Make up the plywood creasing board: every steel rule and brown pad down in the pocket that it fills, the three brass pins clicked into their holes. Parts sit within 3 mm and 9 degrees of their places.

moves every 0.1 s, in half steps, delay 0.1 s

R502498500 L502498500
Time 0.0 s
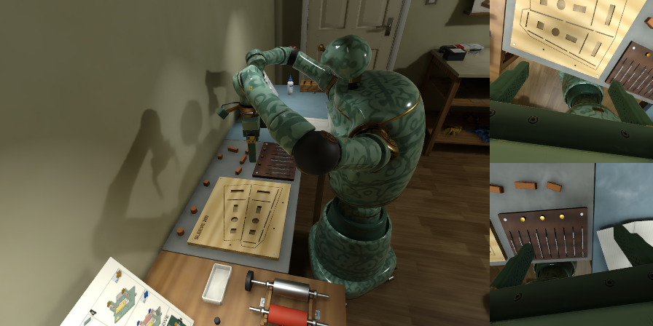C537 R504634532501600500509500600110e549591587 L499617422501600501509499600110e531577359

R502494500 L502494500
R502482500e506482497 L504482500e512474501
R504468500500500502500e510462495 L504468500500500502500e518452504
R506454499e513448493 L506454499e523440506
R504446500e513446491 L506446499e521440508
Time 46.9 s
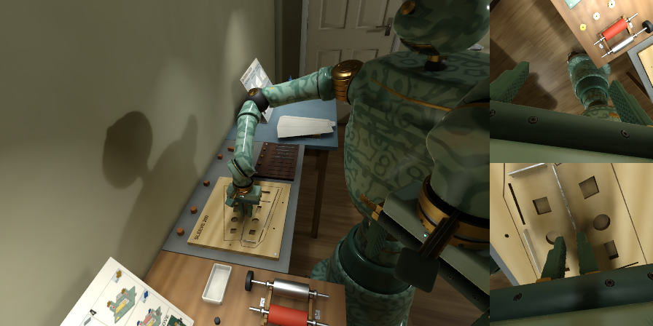C537 R488679411500600500404500528017e504597477 L545582291500600501457499590110e614541276

R539498581502540498500
R537498581500540498500
R537498581500538500500
R537500581500538500500
R537500581500538498500
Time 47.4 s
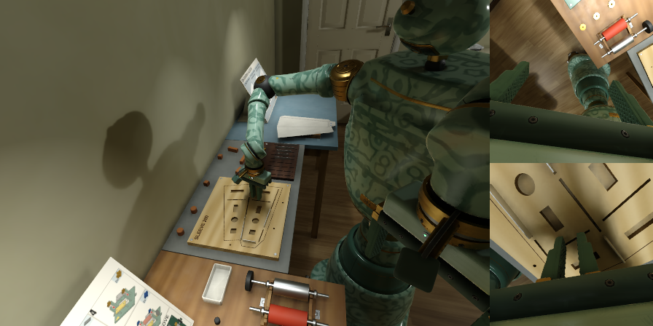C537 R498678433500600500420500560017e513593497 L545582291500600501457499590110e614541276

R537500581502538498500
R537500581502538500500
R537500581500538500500
R537500581500540500500
R537500581500540500500
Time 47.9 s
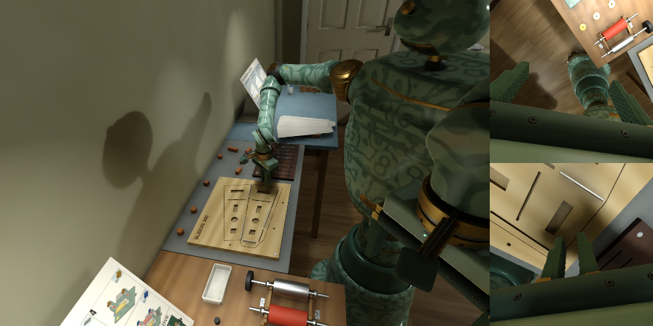C537 R508678454500600500446500584017e527587514 L545582291500600501457499590110e614541276

R537502581500538498500
R537500579500538498500
R537500581500538500500
R537502581500538500500e565462529
R535502581500538500500e564468523
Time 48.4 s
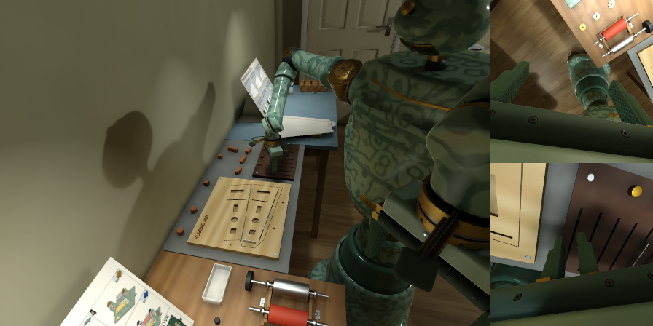C537 R518678476500600500479500598017e544576525 L545582291500600501457499590110e614541276

R535502579500540500500
R537504579500538500500
R534506571500534500500
R527506558500528500500
R518510541502520500500
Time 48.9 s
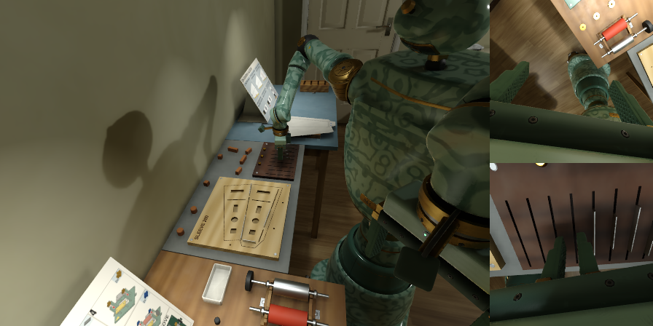C537 R527679496500600500514500599017e559568529 L545582291500600501457499590110e614541276

R510514525502512500500
R505510512
hold
hold
R500500500
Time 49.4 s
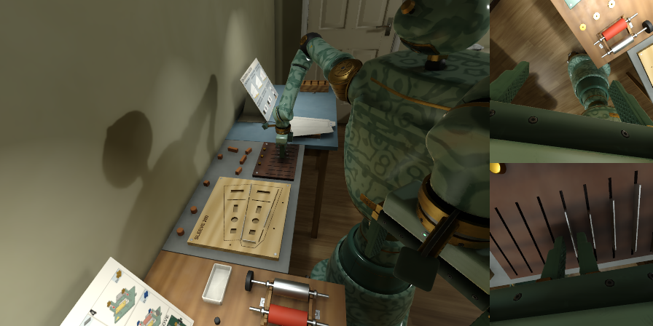C537 R530681503500600501524499597017e561567529 L545582291500600501457499590110e614541276

hold
R500506500
R502512500
R502516500
R500518500
R500516500
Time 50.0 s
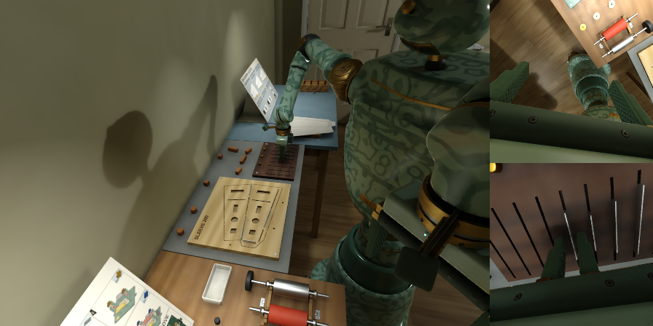C537 R530684503500600501524499597017e559568529 L545582291500600501457499590110e614541276

R500510500
hold
hold
R500500500500500498483
Re504504502
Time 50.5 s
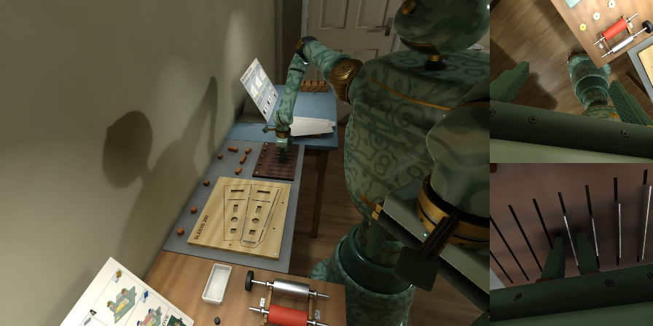C537 R530686503500600501524499597017e557569529 L545582291500600501457499590110e614541276

hold
hold
R502496500
R502478500
R500460498
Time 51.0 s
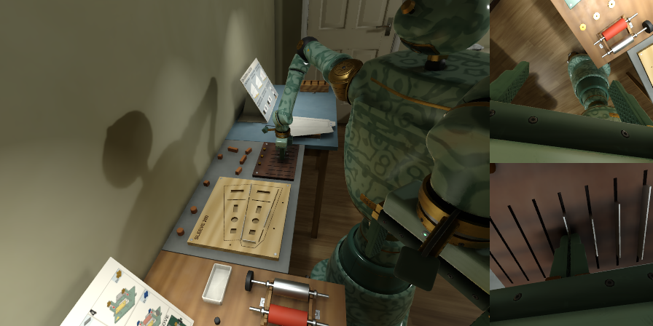C537 R530686503501600501524499597002e558570529 L545582291500600501457499590110e614541276

R495450484
R487452465
R474466436
R462484411
R457494397
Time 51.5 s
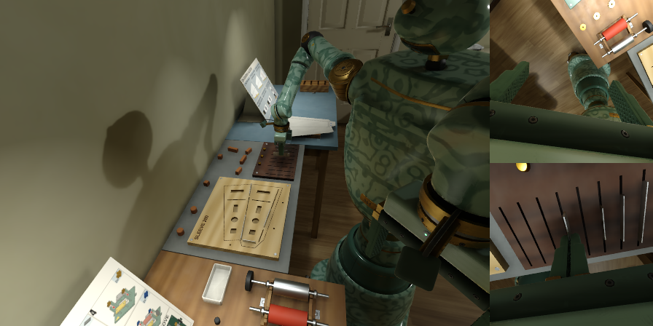C537 R528676498501600501524499597002e560566529 L545582291500600501457499590110e614541276

R457498395
R459498395
R459498395498500502500
R457500395
R457500397
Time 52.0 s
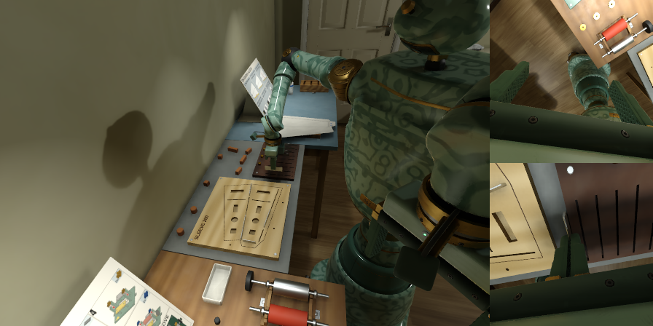C537 R517675471501600501524499597002e539579522 L545582291500600501457499590110e614541276

R457502397e416544431
R459502399
R462502409
R469506424
R480512450
